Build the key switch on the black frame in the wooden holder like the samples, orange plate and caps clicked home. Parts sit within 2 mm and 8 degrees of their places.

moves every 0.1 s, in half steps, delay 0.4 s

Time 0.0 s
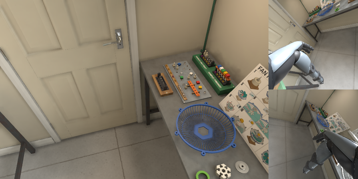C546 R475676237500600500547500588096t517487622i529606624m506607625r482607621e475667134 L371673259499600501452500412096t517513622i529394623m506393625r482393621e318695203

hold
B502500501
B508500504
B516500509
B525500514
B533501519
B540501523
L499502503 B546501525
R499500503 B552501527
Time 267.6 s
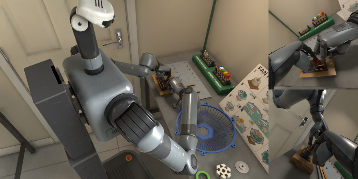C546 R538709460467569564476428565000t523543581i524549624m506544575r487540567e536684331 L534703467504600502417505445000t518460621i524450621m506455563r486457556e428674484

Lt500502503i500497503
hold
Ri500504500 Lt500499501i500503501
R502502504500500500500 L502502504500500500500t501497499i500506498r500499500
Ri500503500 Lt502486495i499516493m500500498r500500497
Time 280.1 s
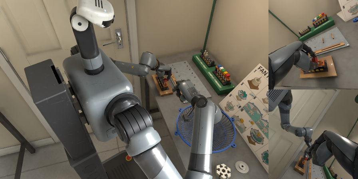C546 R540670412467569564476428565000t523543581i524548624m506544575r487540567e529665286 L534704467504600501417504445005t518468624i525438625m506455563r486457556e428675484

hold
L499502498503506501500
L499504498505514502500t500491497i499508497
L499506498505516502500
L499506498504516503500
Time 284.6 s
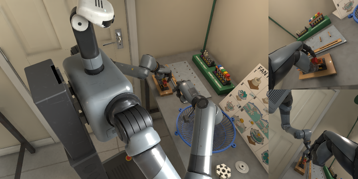C546 R539670411467569564476428565000t523544581i524548624m506544575r487540567e528665285 L534706467502600505413504451014t517475624i525433625m506456573r487460565e428674485

hold
hold
hold
Lt505498500i500496501m500500501
Lt528486498i502477501m500500515r500501507
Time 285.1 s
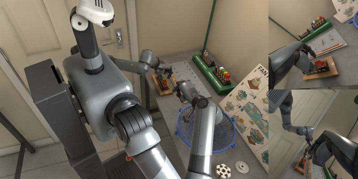C546 R539670411467569564476428565000t523544581i524548624m506544575r487540567e528665285 L534699467502600505413504451014t517475624i525432625m506456575r487460566e429672486

Lt547467486i505453492m500471544r500491533
Lt547449469i506442480m500419543r497450552
Lt522441457i506449472m500399514r492407531
Lt495451463i503471479m500423486r491406497
Lt487472479m500467482r494442477
Lt493492496i500501502m500493494
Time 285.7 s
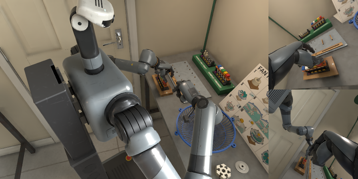C546 R539670411467569564476428565000t523544581i524548624m506544575r487540567e528665285 L534699467502600505413504451022t564446612i530388619m506429620r487451601e429672486

Lt496506506i497523519m500519511r500501500
Lt492521512i494556529m500566515r505548521
Lt481534510i492576522m500595484r508591503
Lt470544501i494566507m500578459r508591465
Lt470538494i496540498m500538457r504554452
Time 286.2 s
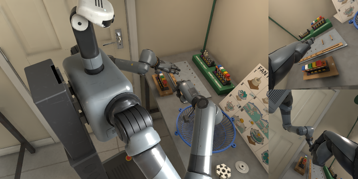C546 R539670411467569564476428565000t523544581i524548624m506544575r487540567e528665285 L534699467502600505413504451027t563400577i533361601m506354608r478357599e429672486

Lt481522494i499516497
Lt489510496i500504499m500502493
Lt498502498m500500495r500501494
L498500501500502496500t498502499r500500495
L496502500503506488500t499501498i500504499
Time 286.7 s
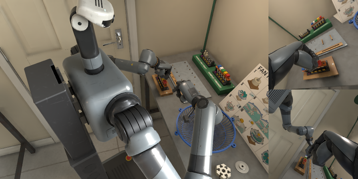C546 R539670411467569564476428565000t523544581i524548624m506544575r487540567e528665285 L534699467502600505413504451000t531451586i524446626m506456581r487459576e429672486

L493502499503508483500
L491502500502508481500
L492502502501508479500
L495504503503510479500
L494504501503510479500
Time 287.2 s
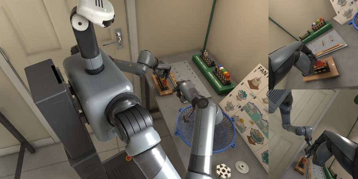C546 R539670411467569564476428565000t523544581i524548624m506544575r487540567e528665285 L533699467508599506412510453000t524456581i524451625m506456575r487460567e426672486

L492504502502510481500
L494502501502508486500
hold
hold
hold
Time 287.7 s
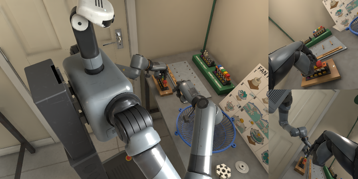C546 R539670411467569564476428565000t523544581i524548624m506544575r487540567e528665285 L532700467527596507412527461000t524456581i524452624m506456575r487460567e413670483

hold
L498500501499500498500
hold
hold
hold
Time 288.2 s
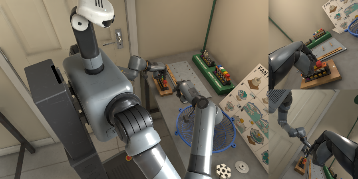C546 R539670411467569564476428565000t523544581i524548624m506544575r487540567e528665285 L532700467531595506412532464000t524456580i524452624m506456575r487460567e409669482

L500510500
L499520498
L499520498e498504496
L500514500e499502498
L499512503e498502496
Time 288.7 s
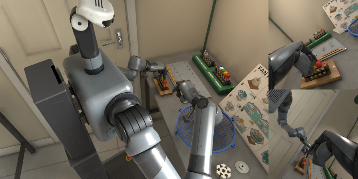C546 R539670411467569564476428565000t523544581i524548624m506544575r487540567e528665285 L532700467532594506412532464000t524456580i524452624m506456575r487460567e409669482

L498516501e497502495
L496520502e497504495
L496524502i500502499e497506495
Le498506496
L499522503
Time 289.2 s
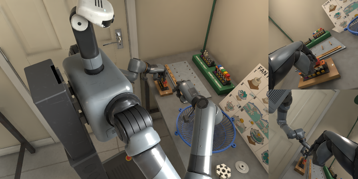C546 R539670411467569564476428565000t523544581i524548624m506544575r487540567e528665285 L532703467533594506413533464000t524456580i524452624m506456575r487460567e408670481

L499522503500498504500
Li500506498
hold
Li500504499
hold
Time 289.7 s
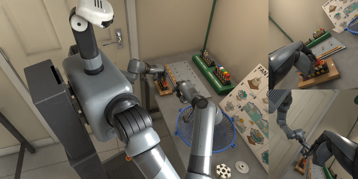C546 R539670411467569564476428565000t523544581i524548624m506544575r487540567e528665285 L532704467534594507413534464000t524456580i524451624m506456575r487460567e407671480

L496518502
L498506501
L499492507
L487478533
L472468562e463434529
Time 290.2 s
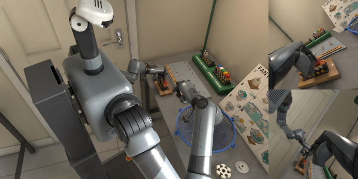C546 R539670411467569564476428565000t523544581i524548624m506544575r487540567e528665285 L532704467534594507413534464000t524456581i524452624m506456575r487460567e408671480

L461474576i500501500
L460484583i500499500
L461492585
L467492580i500501500
L479494550i500500501
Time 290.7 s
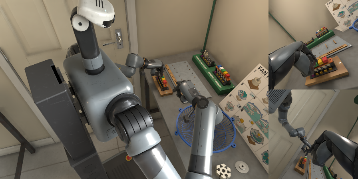C546 R539670411467569564476428565000t523544581i524548624m506544575r487540567e528665285 L527699478532595507413532464000t524456581i523453624m506456575r487460567e401659485

hold
hold
hold
hold
hold
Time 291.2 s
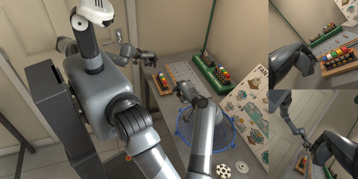C546 R539670411467569564476428565000t523544581i524548624m506544575r487540567e528665285 L520697493532595506412532464000t524456580i524452624m506456575r487460567e394647486

Le503490505
Le505470515
Le511452523
Le514446524
L500500500500502500500e517446523
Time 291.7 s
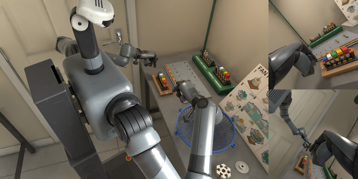C546 R539670411467569564476428565000t523544581i524548624m506544575r487540567e528665285 L520697493532595506413532464000t524456580i524452624m506456575r487460567e394647486

Le519444522
L497488495498502505500
L494474487498504510500
L491462477498508514500
L489452472498510519500
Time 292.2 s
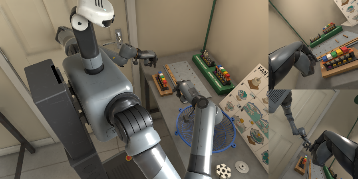C546 R539670411467569564476428565000t523544581i524548624m506544575r487540567e528665285 L520697493532594507412532464000t524456580i524452624m506456575r487460567e398633492

L488444466498510523500e556332487
L487442464498512523500
L487444468498510523500e572326432
L486450471497510521500e571348413
L488462475497508517500e558390417
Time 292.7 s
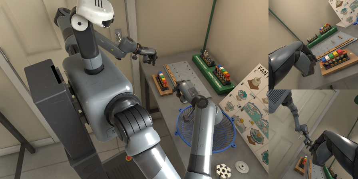C546 R539670411467569564476428565000t523544581i524548624m506544575r487540567e528665285 L517688488520598503407521469000t524456580i524452624m506456575r487460567e403613494

L490472485500506513500
L497484493499504507500
L499494498499502503500
hold
hold
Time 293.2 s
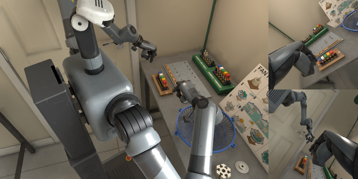C546 R539670411467569564476428565000t523544581i524548624m506544575r487540567e528665285 L513676480503600501403503476000t524456580i524452624m506456575r487460567e420571477

hold
Lt499499505i500494502m500500502
Lt498505524i502479505m500498517r500501509
Lt495527540i504459503m500479539r500492534
Lt494551536i505452499m500455546r498467551
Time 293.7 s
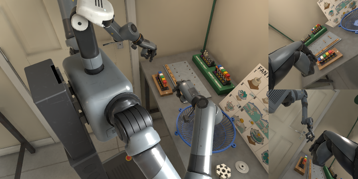C546 R539670411467569564476428565000t523544581i524548624m506544575r487540567e528665285 L513675480500600501403500478000t524456580i524452624m506456575r487460567e423567473

Lt495551518m500445531r496440543
Lt498531503i502476495m500457511r496446521
Lt499514497m500476500r497465503
Lr498484498
Lt500503499
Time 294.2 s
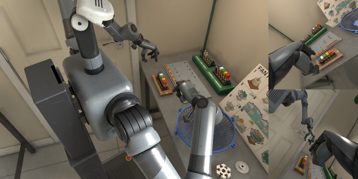C546 R539670411467569564476428565000t523544581i524548624m506544575r487540567e528665285 L513675480500600501403500478055t518490624i527410628m506427621r486444612e423567473

hold
Rt500501505i500506502m500500502
Rt499496522i502521505m500502517r500499509
Rt496476539i504541503m500521539r500508534
Rt494452536i505548498m500545545r498533552
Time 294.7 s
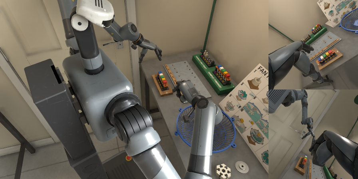C546 R539670411467569564476428565000t523544581i524548624m506544575r487540567e528665285 L513675480500600501403500478096t517513622i529395624m506393625r482394621e423567473

Rt495450520m500554531r496559543
Ri502524495m500543511r496554520
Rt499485497m500524500
Rt500494498r499515498
Rr499509499
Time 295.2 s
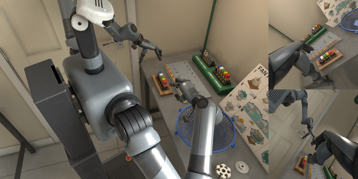C546 R539670411467569564476428565052t518512623i527589628m506573621r486557612e528665285 L513675480500600501403501478096t517513622i529395624m506393625r482394621e423567473

hold
hold
hold
hold
hold
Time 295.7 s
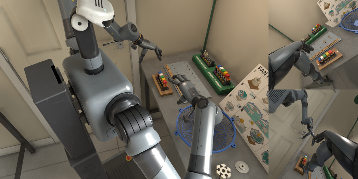C546 R539670411467569564476428565096t517487622i529606624m506607624r482607621e528665285 L513675480500600501403500478096t517513622i529395624m506393625r482394621e423567473

hold
hold
hold
hold
hold
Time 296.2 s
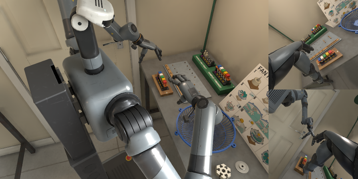C546 R539670411467569564476428565096t517487622i529606624m506607624r482607621e528665285 L513675480500600501403500478096t517513622i529395624m506393625r482394621e423567473

hold
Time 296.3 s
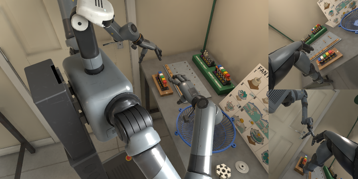C546 R539670411467569564476428565096t517487622i529606624m506607624r482607621e528665285 L513675480500600501403500478096t517513622i529395624m506393625r482394621e423567473

hold
hold
hold
hold
hold
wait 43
done
